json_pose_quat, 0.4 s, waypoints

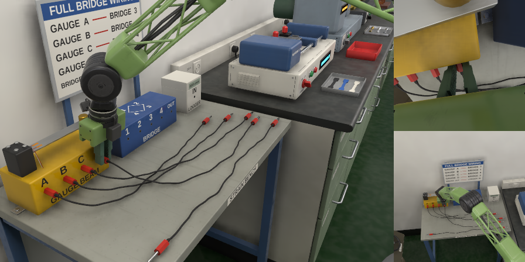R 1115 82 41, 14 -8 -99, -47 -89 0, 14. Base. Camera 830 843 542, 5 -88 -47, -100 -6 0
{"arm": {"position": [1.115, 0.082, 0.041], "rotation": [0.022, 0.968, -0.239, 0.080], "gripper": 0.014}, "base": [0.000, 0.000, 0.000]}

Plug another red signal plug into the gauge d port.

{"arm": {"position": [1.115, 0.081, 0.041], "rotation": [0.020, 0.967, -0.239, 0.084], "gripper": 0.030}, "base": [0.000, 0.000, 0.001]}
